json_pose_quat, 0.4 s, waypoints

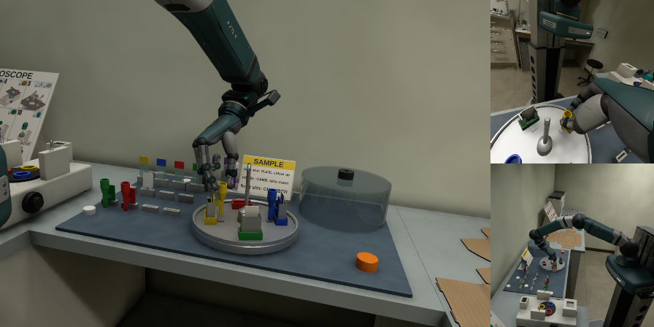R 445 -304 103, -40 -19 -90, -42 91 0, 5, tips 15 31 124, 16 59 126, 6 44 69. Base. Camera -186 -270 313, 96 -12 -26, -10 -99 7
{"arm": {"position": [0.445, -0.304, 0.103], "rotation": [0.224, 0.212, -0.950, 0.048], "gripper": 0.005, "thumb": [0.015, 0.031, 0.124], "index": [0.016, 0.059, 0.126], "middle": [0.006, 0.044, 0.069]}, "base": [0.000, 0.000, 0.000]}

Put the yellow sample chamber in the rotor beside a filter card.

{"arm": {"position": [0.445, -0.305, 0.099], "rotation": [0.223, 0.212, -0.950, 0.048], "gripper": 0.000, "thumb": [0.016, 0.036, 0.123], "index": [0.016, 0.055, 0.124]}}
